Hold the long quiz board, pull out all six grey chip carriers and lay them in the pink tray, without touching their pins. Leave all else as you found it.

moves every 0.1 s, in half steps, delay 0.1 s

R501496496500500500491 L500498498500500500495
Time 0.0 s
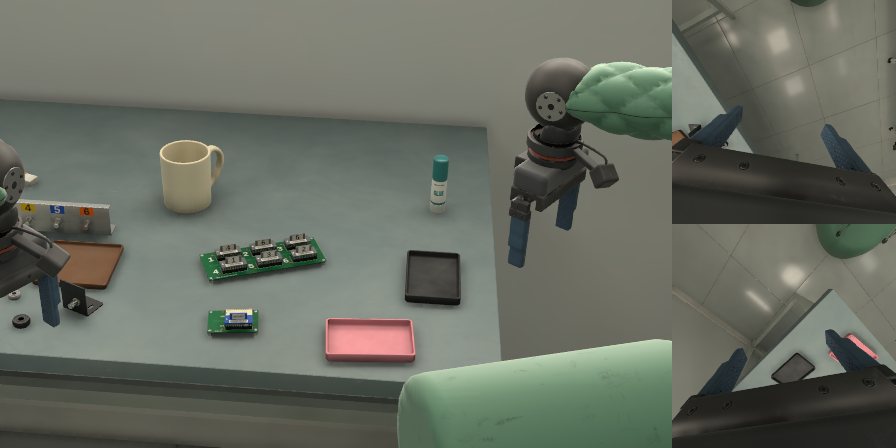C532 R568699564500600500435500424110e675630496 L408697505500600500435500424110e371661385

R485496501500508500500 L508496510498496498500
R463496510498522498472 L520496531493490492485
R434500520495540495500e450508589 L537498557489480485500
R412502530493554494500e446560633 L548502580486474480500
R407504531495558497482e450598645 L551504585486474479490
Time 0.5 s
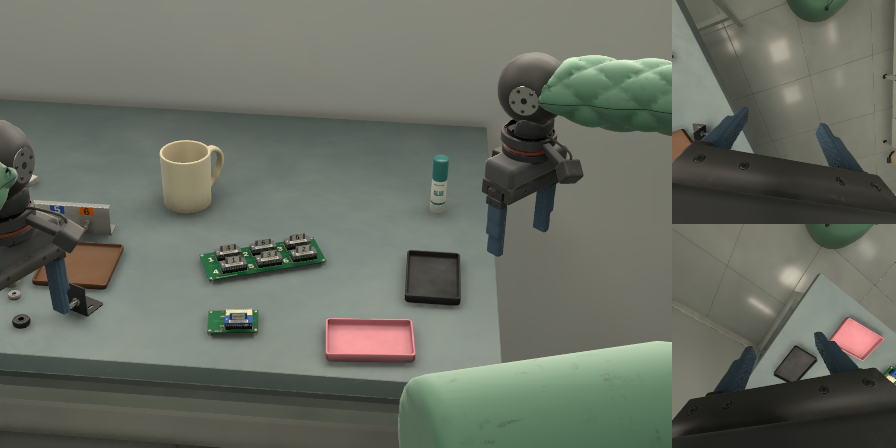C532 R556699567503600497418500443082e667633511 L414697516510599493445500416095e376662399

R423502524494550499500e452594623 L546502572490478481500
R435498514496542499500e453570594 L537498553493480484500
R440494511496538499481e444522568 L533496546495482487491
R438500513496538499500 L534502550495482487500
R433504518494540501500 L536508559495480485500
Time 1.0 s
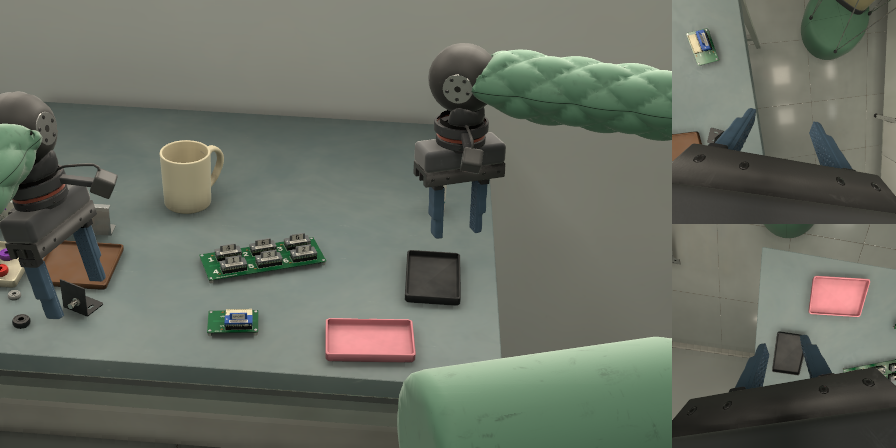C532 R536700574502599490402501482045e655644531 L425698534527596489463500407076e384665416

R430508521494542501500 L537510564494480482500e544528571
R423508524494546501482 L542510571494478480490e548530572
R412512528493554503500 L548514580495474478500e554538580
R397514530493562505487 L555520592495470474493e562550590
R390522533493566505500 L558524599496470472500e569554587
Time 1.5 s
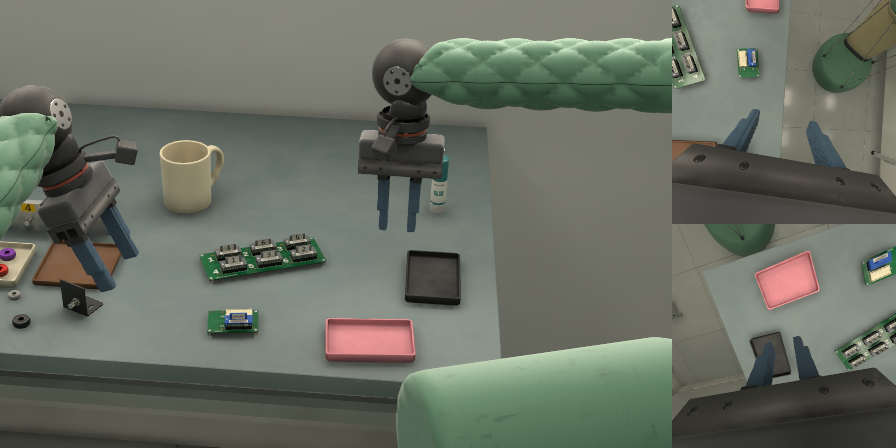C532 R517703580497599484403501523014e633629537 L435702553545589491482499402059e395672433

R384526536492568507500 L563530604498468471500e573560588
R383530538492568507500 L561534604501468469500e574562582
R383532538494570509500 L561540606503468470500e579566579
R385536538494568509500e394508542 L557542603502468472500e580568573
R389536537496566509500e408526547 L555544596504468472500e581566567
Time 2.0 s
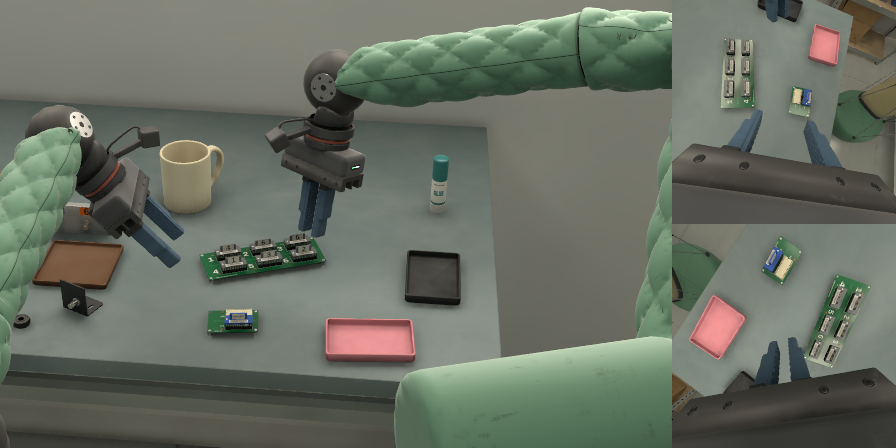C532 R487712590482597483434501575014e606622544 L450712581567574506509499400059e411686451

R400540535498560510500e422540548 L550546589506472475500e581562561
R412536530498552510500e433546545 L542542577507476479500
R434528522500540508500e448544540 L532530558505480485500
R456516515501528506500e459530526 L520520537504486491500
R478504505 L509508514
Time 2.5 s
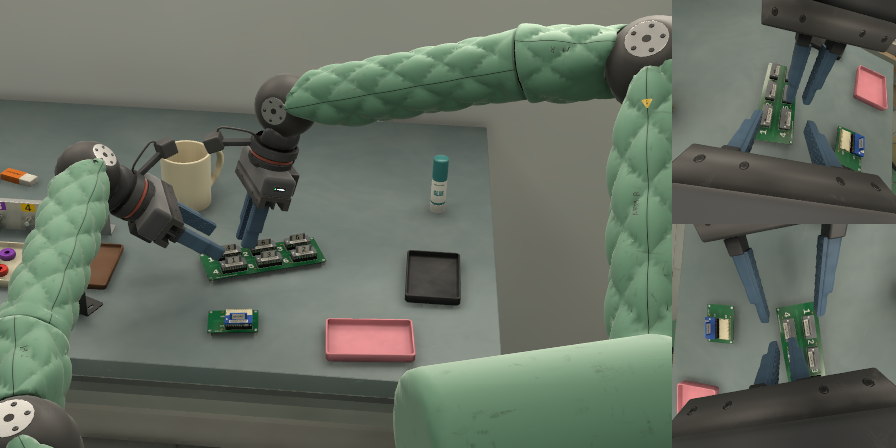C532 R466721598471595491471501596014e593628552 L459722600576561522528499404059e424696460

L504500501502498498500
hold
hold
R500498498
hold
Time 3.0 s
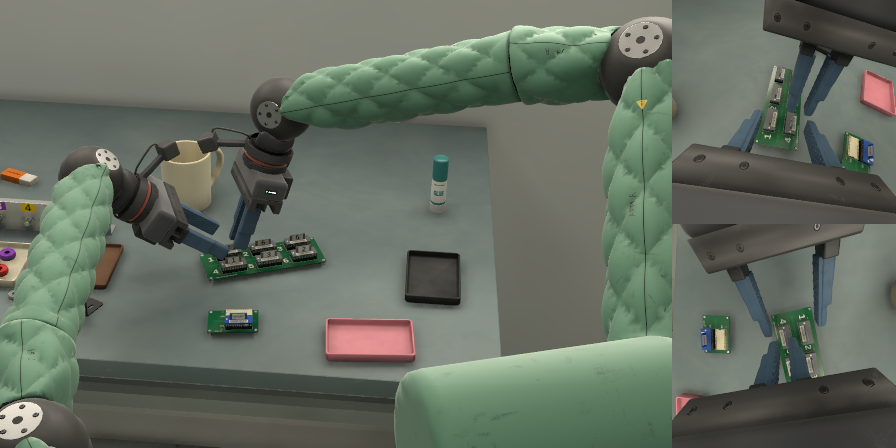C532 R466721598470595491471500596014e593629552 L459722600577560522529499404059e424697461

R501494496
R501492494
hold
hold
hold
R500512500 L501520494
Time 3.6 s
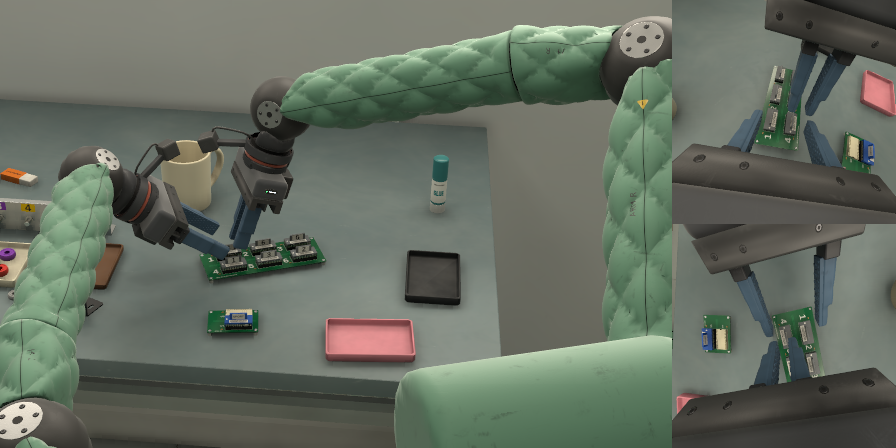C532 R466721597470595491471500596014e593628551 L459722600577560523529500404059e424697461

R498524502 L501540494502498500500
R498524502 L499544496
R500514498 L499532496
R503508497 L503522497500500500500
R503506497 L505518495
